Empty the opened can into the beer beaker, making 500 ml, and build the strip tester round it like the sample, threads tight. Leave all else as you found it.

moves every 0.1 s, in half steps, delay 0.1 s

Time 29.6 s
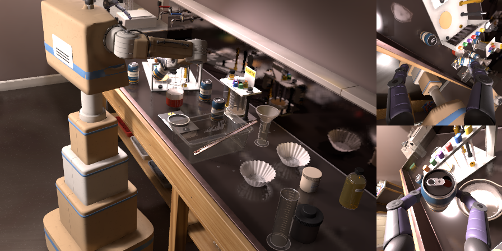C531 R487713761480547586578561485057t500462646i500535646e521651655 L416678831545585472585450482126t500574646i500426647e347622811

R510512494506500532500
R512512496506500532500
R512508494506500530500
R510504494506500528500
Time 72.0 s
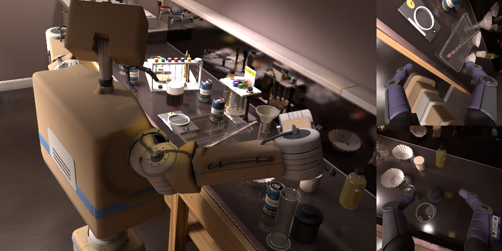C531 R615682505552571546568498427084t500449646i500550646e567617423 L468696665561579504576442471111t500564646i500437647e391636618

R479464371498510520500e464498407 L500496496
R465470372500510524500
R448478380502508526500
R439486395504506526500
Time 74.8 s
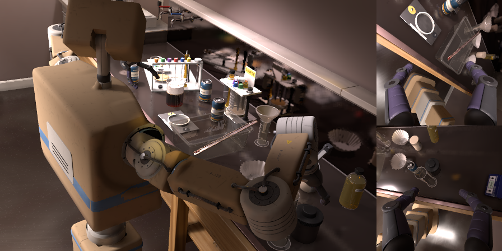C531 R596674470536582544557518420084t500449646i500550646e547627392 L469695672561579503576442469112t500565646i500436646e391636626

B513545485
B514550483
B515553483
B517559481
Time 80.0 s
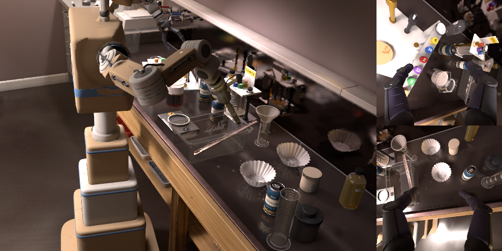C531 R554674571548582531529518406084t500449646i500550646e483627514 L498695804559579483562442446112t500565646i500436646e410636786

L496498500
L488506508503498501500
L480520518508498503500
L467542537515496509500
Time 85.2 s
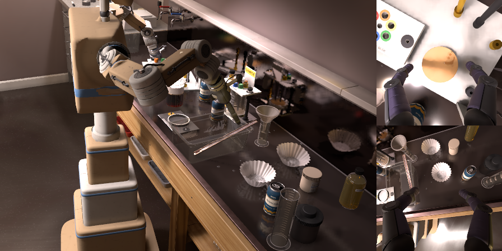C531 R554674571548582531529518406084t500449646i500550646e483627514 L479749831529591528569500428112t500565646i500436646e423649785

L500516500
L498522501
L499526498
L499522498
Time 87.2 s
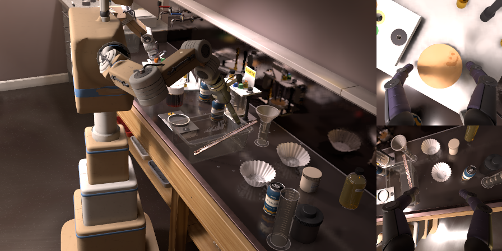C531 R554674571548582531529518406084t500449646i500550646e483627514 L479757831529591528569500428112t500565646i500436646e428654783

hold
hold
hold
hold
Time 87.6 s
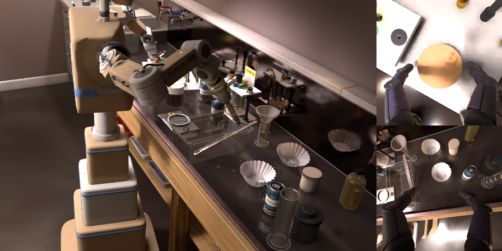C531 R554674571548582531529518406084t500449646i500550646e483627514 L479757831529591528569500428112t500565646i500436646e428654783

hold
hold
hold
hold
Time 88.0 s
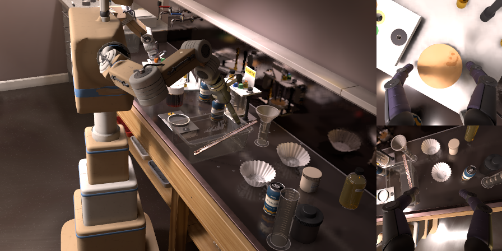C531 R554674571548582531529518406084t500449646i500550646e483627514 L479757831529591528569500428112t500565646i500436646e428654783

hold
hold
hold
hold
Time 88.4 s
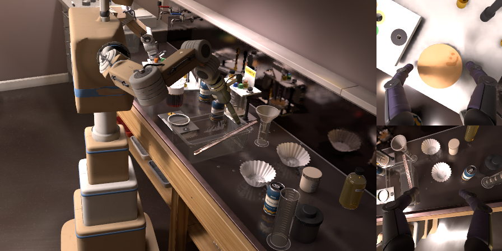C531 R554674571548582531529518406084t500449646i500550646e483627514 L479757831529591528569500428112t500565646i500436646e428654783

hold
hold
hold
hold
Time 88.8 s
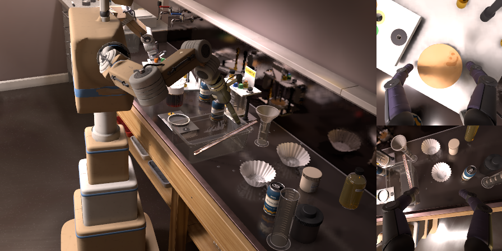C531 R554674571548582531529518406084t500449646i500550646e483627514 L479757831529591528569500428112t500565646i500436646e428654783

hold
Lt500494500i500505500
hold
Li500505500
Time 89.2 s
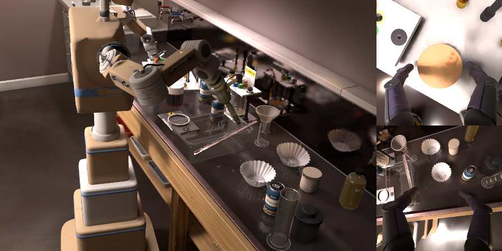C531 R554674571548582531529518406084t500449646i500550646e483627514 L479757831529591528569500428107t500562646i500438646e428654783

Lt500498500i500505500
Lt500499500i500506500
Lt500499500
Lt500497500i500506500
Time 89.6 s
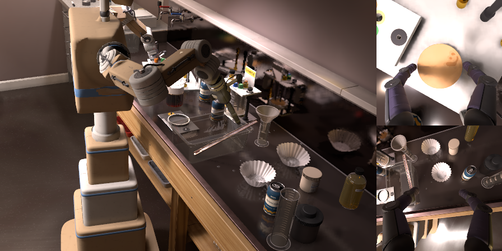C531 R554674571548582531529518406084t500449646i500550646e483627514 L479757831529591528569500428097t500558646i500445646e428654783

Lt500497500i500506500
Lt500496500i500506500
Lt500496501i500508501
Lt500495501i500509501
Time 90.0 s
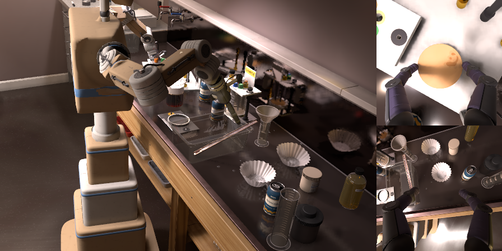C531 R554674571548582531529518406084t500449646i500550646e483627514 L479757831529591528569500428091t500556646i500448646e428654783

Lt500493501i500511501
Lt500493500i500510500
hold
Li500510500
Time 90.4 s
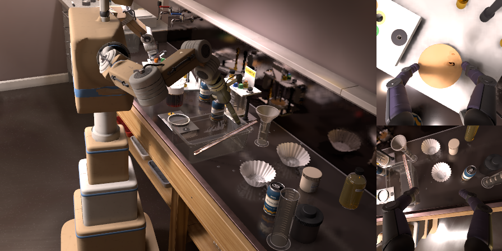C531 R554674571548582531529518406084t500449646i500550646e483627514 L479757831529591528569500428087t500555646i500451647e428654784

Lt500493500i500510500
hold
hold
hold
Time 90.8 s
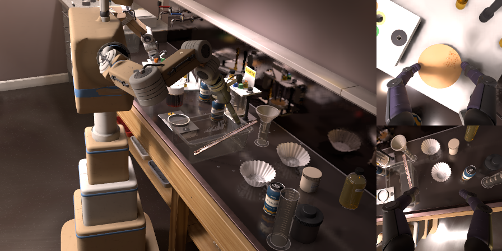C531 R554674571548582531529518406084t500449646i500550646e483627514 L479757831529591529569500428085t500554646i500453646e428654784

hold
hold
L497498499
L497490499
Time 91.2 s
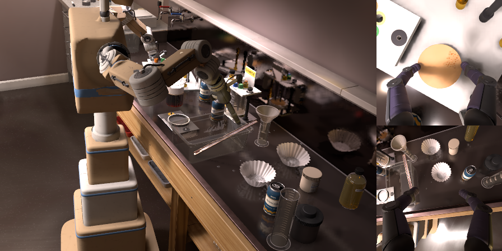C531 R554674571548582531529518406084t500449646i500550646e483627514 L479757831529591529569500428085t500554646i500453646e428654784

L497466499t500492500i500511500
L497438499t500494500i500508500
L497404499499500498500t500493500i500509499
L497378499497502499500t500492500i500511499
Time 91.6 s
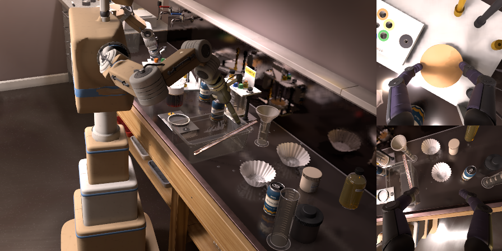C531 R554674571548582531529518406084t500449646i500550646e483627514 L479748831529591529569500428076t500550646i500457647e424650785

L497366499497502499500i500512499
L498364496497504499500t500490500i500514499
L498368496497504499500t500489500i500515499
L500366491498506501500t500488500i500517498
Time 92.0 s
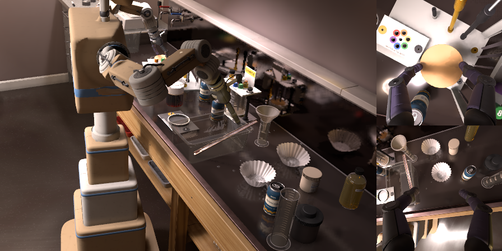C531 R554674571548582531529518406084t500449646i500550646e483627514 L479717831532591526567498426076t500549646i500457647e411639786

L504372476500512500500
L511382453503518501500t500487499i500520497
L524406427503526501500t500486499i500521497
L538434406503534503500t500485499i500523496
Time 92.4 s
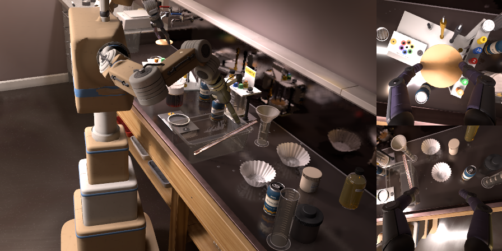C531 R554674571548582531529518406084t500449646i500550646e483627514 L482693822536590523557499418076t500549646i500457647e409634786

L549470392502536504500t500484499i500524496e523476498
L553500385499532503500t500483499i500525496
L553518381496530502500t500482499i500527495
L550528378496530502500t500481498i500528494
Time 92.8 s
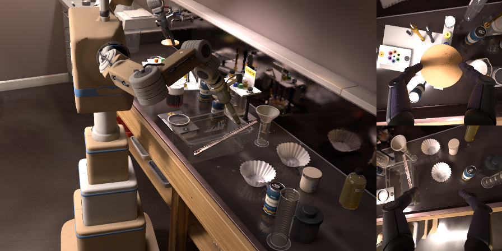C531 R554674571548582531529518406084t500449646i500550646e483627514 L492691802538591517539501408076t500549646i500457647e412631786

L544534379498530501500t500480498i500530494
L541536378498530501500t500479498i500531493
L535538380498528501500e556490492
L533540379497528499500e562490487
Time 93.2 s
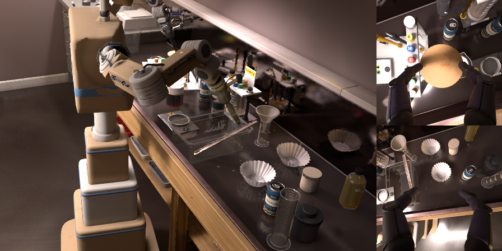C531 R554674571548582531529518406084t500449646i500550646e483627514 L501698777540591509518501402076t500549646i500457647e421630785

L527542377497530499500e564498486
L521546378497530499500e570504481
L518550382498528501500
L514554381498528501500
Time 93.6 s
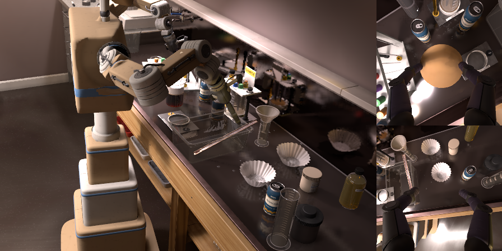C531 R554674571548582531529518406084t500449646i500550646e483627514 L507708751541591500498501400076t500549646i500457647e435629782

L510560383497526499500
L506566389497524499500
L499574393499522498500
L496582401499516498500e573552447
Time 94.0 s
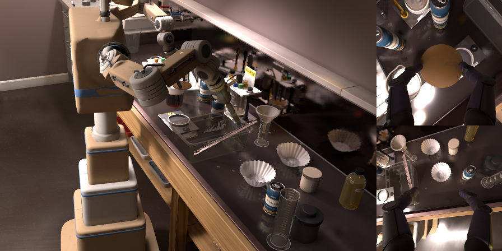C531 R555674571548582531529518406084t500449646i500550646e483627514 L510724724540591492477501403076t500549646i500457647e456636772

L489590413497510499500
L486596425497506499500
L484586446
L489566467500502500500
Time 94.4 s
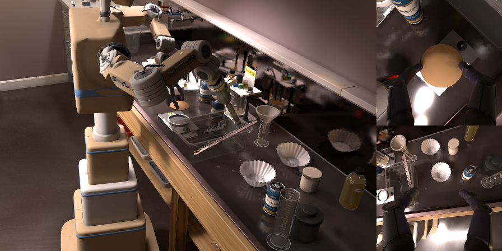C531 R555674571548582531529518406084t500449646i500550646e483627514 L508741709539591489473500404076t500549646i500457647e465647764

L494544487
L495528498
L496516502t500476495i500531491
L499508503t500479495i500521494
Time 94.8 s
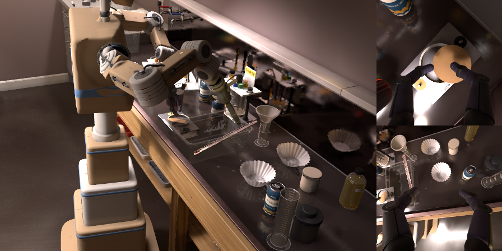C531 R554674571548582531529518406084t500449646i500550646e483627514 L507750706539592489472500404028t500529644i500484641e467656760

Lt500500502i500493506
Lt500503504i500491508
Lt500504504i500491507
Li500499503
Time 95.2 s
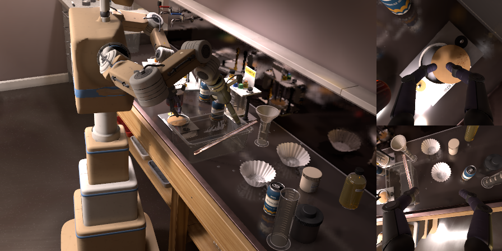C531 R555674571548582531529518406084t500449646i500550646e483627514 L508751706539591489472500404020t500523645i500486645e467656760

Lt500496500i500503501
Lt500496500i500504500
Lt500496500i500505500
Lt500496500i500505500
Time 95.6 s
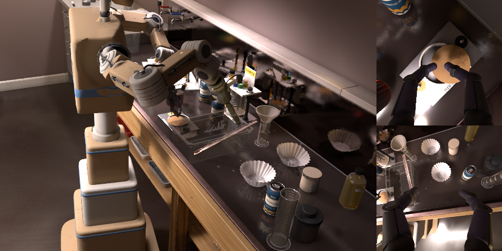C531 R555674571548582531529518406084t500449646i500550646e483627514 L508751706539591489472500404012t500517646i500489646e467656760

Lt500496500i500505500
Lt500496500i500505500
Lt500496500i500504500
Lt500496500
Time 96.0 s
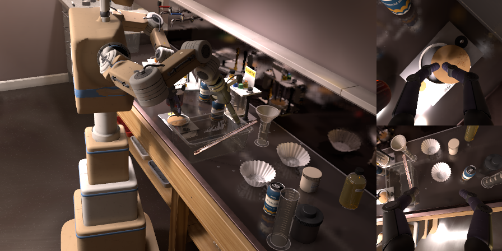C531 R555674571548582531529518406084t500449646i500550646e483627514 L508751706539591489472500404003t500513646i500494647e467656760

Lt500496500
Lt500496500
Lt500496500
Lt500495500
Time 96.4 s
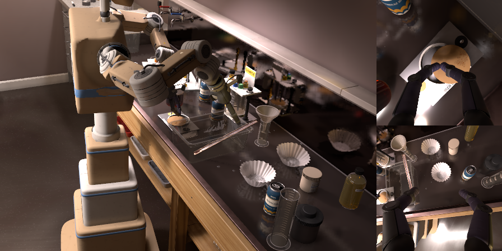C531 R555674571548582531529518406084t500449646i500550646e483627514 L508751706539591489472500404000t500509646i500495647e467656760

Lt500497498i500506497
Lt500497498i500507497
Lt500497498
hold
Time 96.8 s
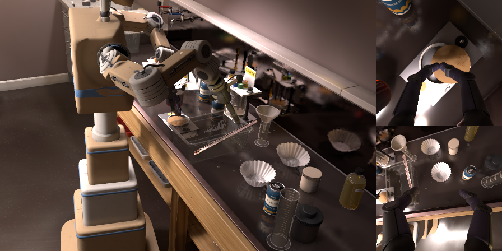C531 R555674571548582531529518406084t500449646i500550646e483627514 L508751706539591489472500404000t500508646i500495647e467656760

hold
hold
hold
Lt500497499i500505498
